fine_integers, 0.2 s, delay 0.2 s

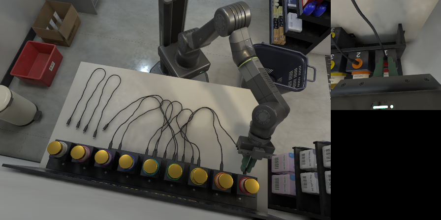R 767 -208 151, 55 -43 -71, 62 79 0, 10. Base. Camera 661 -496 882, -30 17 -94, 47 88 1
76682,-20760,15054,7785,22611,-3228,1020,0,0,0

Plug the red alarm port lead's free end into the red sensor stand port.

77410,-21398,14942,7753,22523,-3250,32,-10,7,2
